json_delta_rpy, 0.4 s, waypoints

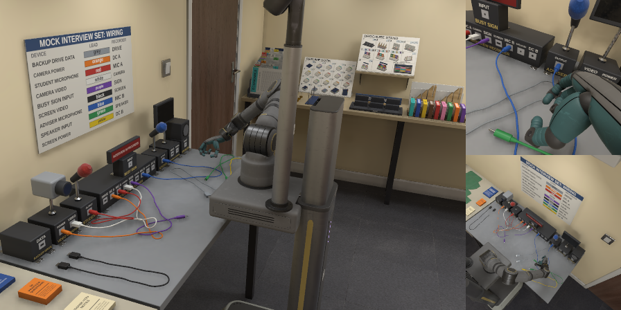R 372 -263 84, -1 54 -84, 100 1 0, 13, tips 14 21 90, 14 57 91, 5 36 63. Base. Camera -338 1420 806, 31 -88 -36, -94 -35 4

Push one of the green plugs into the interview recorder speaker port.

{"arm": {"position": {"x": -13.8, "y": -3.0, "z": -32.0}, "rotation": {"roll": 0.5, "pitch": -0.1, "yaw": 3.6}, "grip": 0.17, "thumb": {"thumb_x": -0.8, "thumb_y": -0.3, "thumb_z": -0.2}, "middle": {"middle_x": 0.0, "middle_y": -0.1, "middle_z": -0.3}}, "base": {"forward": 0.2, "left": -0.8, "turn_left": 0.0}}
